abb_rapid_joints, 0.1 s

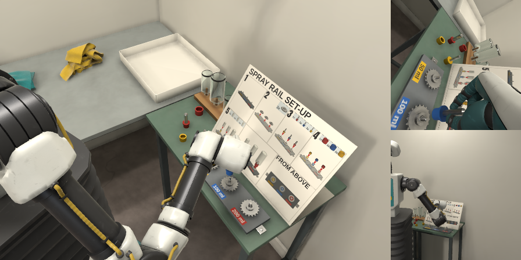R joints -5 37 113 50 -63 -50, 437 -331 891, 30 -20 -93, 57 82 1, 0, tips 15 36 124, 16 57 126, 7 45 63, -10 42 56, -22 42 51. Torso joints 420. Base. Camera -84 -578 1631, 56 40 -72, 59 -81 0
MoveAbsJ [-4.6,36.6,112.7,49.7,-63.0,-50.4], vmax, fine, tool0;
g_MoveTo 0.0;
Set_thumb [15.2,36.5,124.4];
Set_index [16.4,57.5,125.9];
Set_middle [6.7,44.7,63.3];
Set_ring [-10.1,41.9,56.2];
Set_little [-21.9,42.1,50.8];
Set_torso [419.9];
Set_base [0.0,0.0,0.0];

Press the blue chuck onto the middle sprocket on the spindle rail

MoveAbsJ [-6.9,39.1,113.4,50.4,-60.6,-48.7], vmax, fine, tool0;
Set_thumb [17.1,52.4,118.8];
Set_index [18.8,41.4,119.9];
Set_middle [6.7,44.7,63.1];
Set_ring [-10.5,41.4,56.9];
Set_little [-21.4,41.7,51.0];
